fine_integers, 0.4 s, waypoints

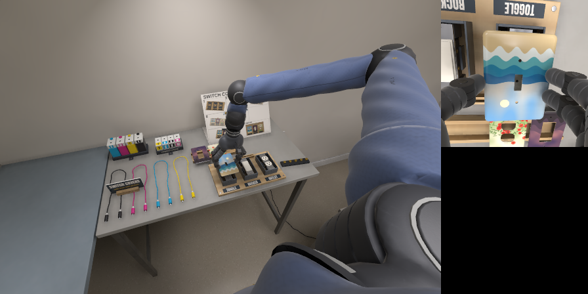R 624 -401 967, 6 8 -100, 25 96 9, 74, tips 0 -49 176, 15 48 178, -15 48 178. Base. Head -32 43. Camera 126 -53 1636, 62 -38 -69, -53 -85 0
62369,-40075,96660,3896,30693,1386,7432,0,-4864,17635,1517,4819,17820,-1517,4818,17813,0,0,0,-5572,7503

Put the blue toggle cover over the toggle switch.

62071,-39616,95576,3958,30961,1763,5996,0,-4057,17538,1517,3988,17783,-1517,4083,17782,21,7,4,-5569,7502
